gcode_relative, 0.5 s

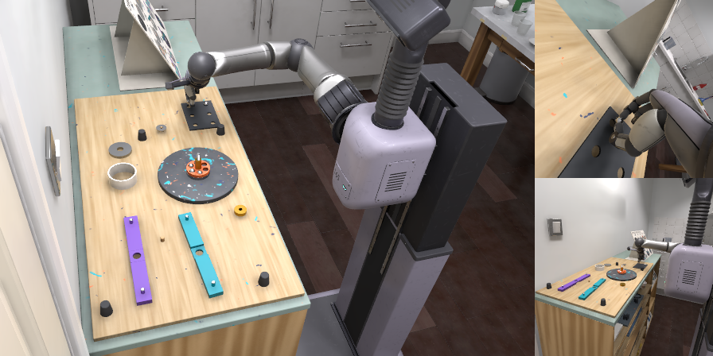R 381 -485 30, 0 0 -100, 0 -100 0, 4, tips 14 26 90, 16 47 92, 5 37 54, -8 36 48. Base. Camera 615 756 898, -28 -69 -67, -95 30 9

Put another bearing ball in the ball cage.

G91 G1 X3.9 Y76.3 Z17.2 A0.0 B-0.1 C-1.5 S0.5
